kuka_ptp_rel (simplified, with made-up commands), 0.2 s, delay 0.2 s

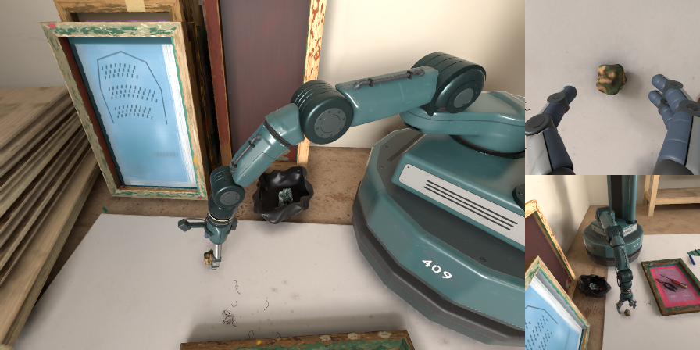R joints -43 -18 87 50 -3 27 91, 394 516 58, 15 23 -96, 90 -44 3, 78, tips 0 -46 123, 10 47 124, -10 46 124. Torso joints 21. Camera 42 639 622, 57 -49 -66, -66 -75 -1

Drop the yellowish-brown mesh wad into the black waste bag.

PTP_REL {A1 -1.37, A2 1.85, A3 2.77, A4 -4.14, A5 0.36, A6 1.35, A7 -0.80}
GRIP(54.8)
SET_thumb({thumb_x 0.0, thumb_y 2.8, thumb_z 0.0})
SET_index({index_x 0.0, index_y -6.0, index_z 0.0})
SET_middle({middle_x 0.0, middle_y -6.0, middle_z 0.0})
